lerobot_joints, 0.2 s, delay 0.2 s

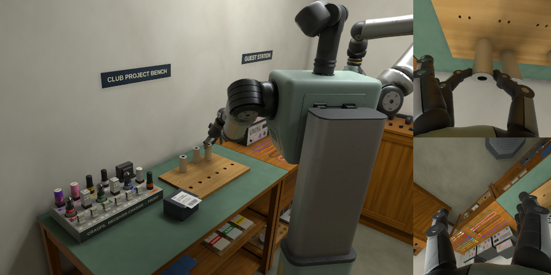R joints -8 137 24 121 -69 44 54, 416 -340 500, 0 0 -100, 0 100 0, 126, tips 0 -75 145, 23 74 147, 0 74 147, -23 74 147. L joints 47 -5 -14 41 38 -68 -72, 765 230 117, 32 27 -91, -66 75 -1, 33, tips 0 27 144, 23 -90 139, 0 -24 145, -23 -90 139. Torso joints 870. Base. Camera -843 501 845, 91 -14 -38, -14 -99 4
{"right_j1.pos": -8.5, "right_j2.pos": 137.3, "right_j3.pos": 23.6, "right_j4.pos": 121.0, "right_j5.pos": -68.8, "right_j6.pos": 43.8, "right_j7.pos": 53.6, "right_grip.pos": 100, "right_thumb_x.pos": 0.0, "right_thumb_y.pos": -75.3, "right_thumb_z.pos": 145.1, "right_index_x.pos": 23.0, "right_index_y.pos": 73.6, "right_index_z.pos": 146.7, "right_middle_x.pos": 0.0, "right_middle_y.pos": 73.6, "right_middle_z.pos": 146.7, "right_ring_x.pos": -23.0, "right_ring_y.pos": 73.6, "right_ring_z.pos": 146.7, "left_j1.pos": 46.9, "left_j2.pos": -5.2, "left_j3.pos": -14.1, "left_j4.pos": 40.7, "left_j5.pos": 37.8, "left_j6.pos": -68.3, "left_j7.pos": -71.5, "left_grip.pos": 26, "left_thumb_x.pos": 0.0, "left_thumb_y.pos": 27.0, "left_thumb_z.pos": 143.7, "left_index_x.pos": 23.0, "left_index_y.pos": -89.9, "left_index_z.pos": 139.1, "left_middle_x.pos": 0.0, "left_middle_y.pos": -23.6, "left_middle_z.pos": 145.4, "left_ring_x.pos": -23.0, "left_ring_y.pos": -90.4, "left_ring_z.pos": 138.8, "t1.pos": 870.3, "forward.pos": 0.0, "left.pos": 0.0, "turn_left.pos": 0.0}

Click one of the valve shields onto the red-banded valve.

{"right_j1.pos": -8.4, "right_j2.pos": 137.4, "right_j3.pos": 23.7, "right_j4.pos": 121.0, "right_j5.pos": -68.8, "right_j6.pos": 43.8, "right_j7.pos": 53.6, "right_grip.pos": 100, "right_thumb_x.pos": 0.0, "right_thumb_y.pos": -75.3, "right_thumb_z.pos": 145.1, "right_index_x.pos": 23.0, "right_index_y.pos": 73.6, "right_index_z.pos": 146.8, "right_middle_x.pos": 0.0, "right_middle_y.pos": 73.6, "right_middle_z.pos": 146.8, "right_ring_x.pos": -23.0, "right_ring_y.pos": 73.6, "right_ring_z.pos": 146.8, "left_j1.pos": 47.1, "left_j2.pos": -2.8, "left_j3.pos": -18.2, "left_j4.pos": 49.5, "left_j5.pos": 45.5, "left_j6.pos": -77.5, "left_j7.pos": -78.4, "left_grip.pos": 15, "left_thumb_x.pos": 0.0, "left_thumb_y.pos": -12.6, "left_thumb_z.pos": 123.1, "left_index_x.pos": 23.0, "left_index_y.pos": -85.4, "left_index_z.pos": 142.2, "left_middle_x.pos": 0.0, "left_middle_y.pos": 29.8, "left_middle_z.pos": 108.5, "left_ring_x.pos": -23.0, "left_ring_y.pos": -85.0, "left_ring_z.pos": 142.3, "t1.pos": 870.0, "forward.pos": 0.0, "left.pos": 0.1, "turn_left.pos": 0.0}
